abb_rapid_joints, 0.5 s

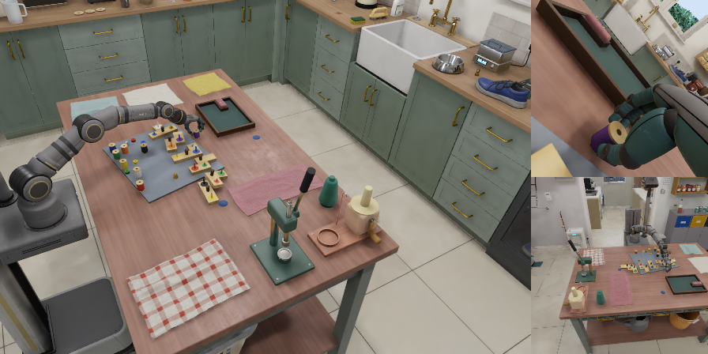R joints -22 60 -10 46 -2 28 14, 721 202 33, 19 2 -98, 97 13 19, 26, tips 13 20 104, 20 58 105, 5 60 105. Torso joints 522. Base. Camera 222 -1269 1084, 39 65 -65, 87 -48 4
MoveAbsJ [-22.3,59.9,-10.4,45.7,-1.7,27.7,14.4], vmax, fine, tool0;
g_MoveTo 26.3;
Set_thumb [12.9,19.7,104.2];
Set_index [20.3,57.6,104.9];
Set_middle [5.4,59.5,105.0];
Set_torso [522.2];
Set_base [0.0,0.0,0.0];

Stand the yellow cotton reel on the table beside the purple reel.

MoveAbsJ [-26.2,50.7,-14.4,54.6,-3.2,29.2,19.1], vmax, fine, tool0;
g_MoveTo 36.7;
Set_thumb [12.9,14.7,104.2];
Set_index [20.3,63.2,104.9];
Set_middle [5.4,64.0,105.1];
Set_base [0.1,0.0,0.0];
